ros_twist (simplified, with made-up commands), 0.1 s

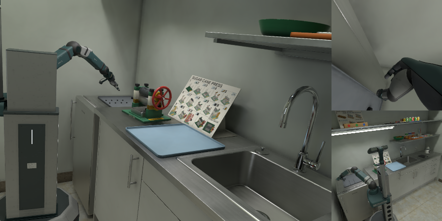R 550 -604 923, -9 -67 -73, 99 -13 0, 22, tips 15 21 124, 15 72 125, 6 44 74. Base. Camera -1710 -118 1371, 89 -37 -25, -35 -93 12

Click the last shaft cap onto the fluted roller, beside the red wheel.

twist: {linear: {x: -0.092, y: -0.157, z: -0.022}, angular: {x: 0.00, y: 0.00, z: -0.22}}
gripper: {position: 0.023}
thumb: {thumb_x: 0.000, thumb_y: 0.000, thumb_z: 0.000}
index: {index_x: 0.000, index_y: 0.000, index_z: 0.000}
middle: {middle_x: 0.000, middle_y: 0.000, middle_z: 0.000}
cmd_vel: {linear: {x: 0.000, y: 0.000}, angular: {z: 0.00}}
